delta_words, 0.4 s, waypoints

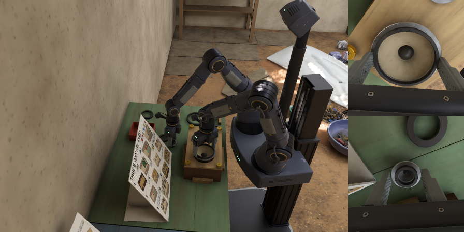R -2 1169 1281, 0 100 0, 39 0 92, 48. L 154 1074 1114, 0 100 0, 85 0 53, 99. Base. Camera 1209, 0 61 79, 100 -1 0

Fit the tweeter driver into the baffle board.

R right 0 tipaway 0 L down 21 tipaway 0 close 10 B500500500
